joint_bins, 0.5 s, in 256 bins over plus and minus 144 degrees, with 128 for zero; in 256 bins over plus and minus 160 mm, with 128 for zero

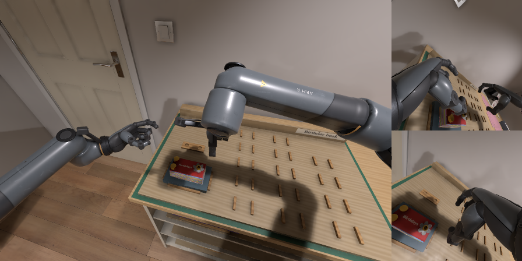R joints 73 53 -56 118 -125 99 -94, 483 -47 174, -1 1 -100, 97 -23 -1, 37, tips 17 9 115, 27 83 116, 6 43 74, -13 40 66. L joints 4 63 -10 112 139 -37 19, 520 160 169, -14 -99 -1, -98 14 11, 38, tips 17 -9 115, 27 -84 117, 6 -44 75, -13 -40 67. Torso joints 618. Base. Camera 132 2 558, 73 2 -68, 3 -100 0

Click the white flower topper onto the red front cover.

128 130 129 128 130 128 126 103 128 128 128 128 128 128 128 128 128 128 128 128 128 128 128 128 128 128 128 102 128 128 128 128 128 128 128 128 128 128 128 128 128 128 128 128
